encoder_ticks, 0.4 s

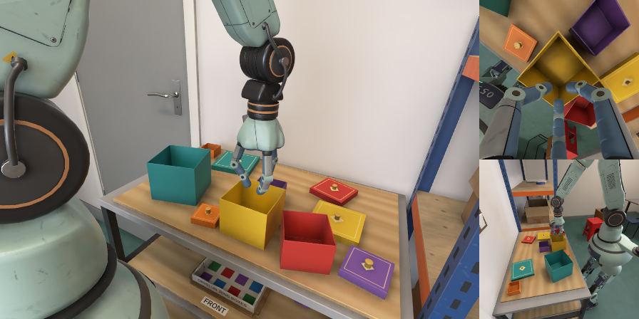R joints 31 11 130 7 34 48, 292 -183 137, -1 1 -100, 9 -100 -1, 26, tips 0 -21 147, 18 11 147, -18 10 147. Torso joints 285. Base. Camera -174 -293 417, 86 28 -43, 32 -95 3
2404,2172,3527,2128,2431,2593,26,0,-21,147,18,11,147,-18,10,147,285,0,0,2048

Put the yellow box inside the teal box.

2402,2189,3531,2132,2409,2590,26,0,-21,147,19,11,147,-19,10,147,285,0,0,2048
